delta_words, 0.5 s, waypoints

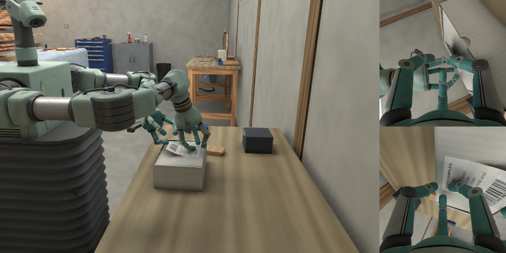R 32 398 1005, 33 93 19, -83 19 52, 23, tips 0 -20 146, 16 11 146, -17 10 147. L -74 368 1009, 55 27 -79, -32 94 10, 35, tips 0 24 146, 23 -13 146, -23 -13 146. Base. Camera 503, 0 31 95, 100 -1 0

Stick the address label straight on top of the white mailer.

R right 1 down 5 near 1 tipaway 0 open 10t500500500i513505505m500500500 L left 2 tipaway 0t500501500i500500501m500500500 B500500500
